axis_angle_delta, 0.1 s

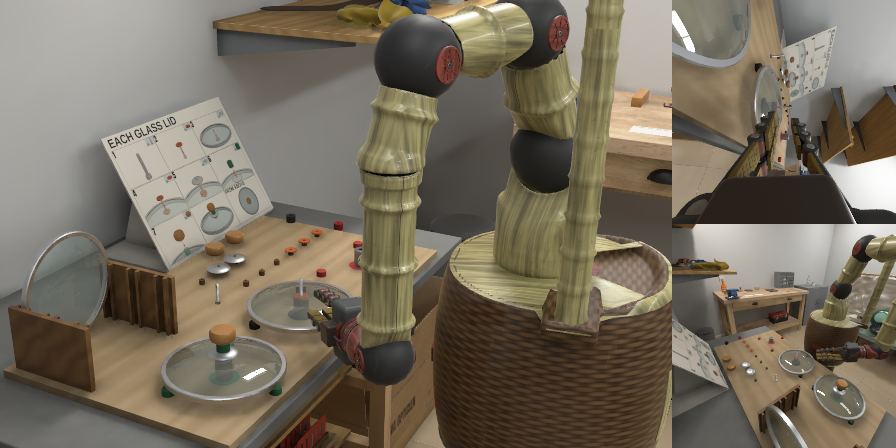R 378 103 90, 59 -78 -18, 11 -14 98, 23. Base. Camera -52 1391 772, 28 -89 -37, -95 -30 1

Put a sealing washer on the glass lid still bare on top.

position: 1.8 -3.4 3.3; rotation: 0.78 0.31 -0.54 1.9; gripper: 3.8
base: 0.0 0.0 0.0
